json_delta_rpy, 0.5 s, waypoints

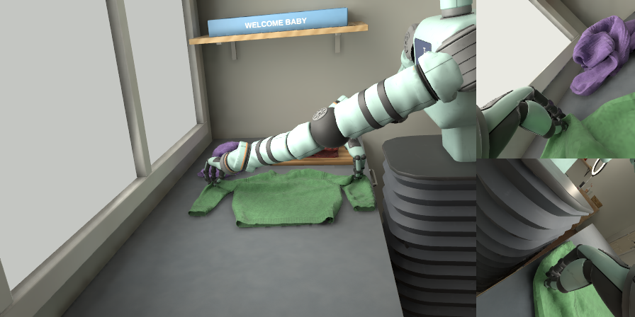R 245 -112 808, 0 0 -100, -24 97 0, 0, tips 12 30 105, 19 39 105, 6 40 106. L 681 -85 807, 40 -25 -88, -75 47 -47, 0, tips 13 -27 105, 18 -39 104, 3 -38 105. Base. Camera 323 1092 1290, 21 -92 -32, -98 -19 -9

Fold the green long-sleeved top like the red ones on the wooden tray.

{"right": {"position": {"x": 0.1, "y": -0.2, "z": 0.0}, "thumb": {"thumb_x": 3.0, "thumb_y": 24.1, "thumb_z": -9.9}, "index": {"index_x": -3.6, "index_y": -13.7, "index_z": -6.6}, "middle": {"middle_x": -1.5, "middle_y": -8.0, "middle_z": -4.8}}, "left": {"position": {"x": -1.0, "y": 0.1, "z": 0.8}, "thumb": {"thumb_x": 2.3, "thumb_y": -23.6, "thumb_z": -9.0}, "index": {"index_x": -3.3, "index_y": 13.9, "index_z": -7.1}, "middle": {"middle_x": 1.6, "middle_y": 6.0, "middle_z": -3.4}}, "base": {"forward": 0.0, "left": -0.3, "turn_left": 0.0}}
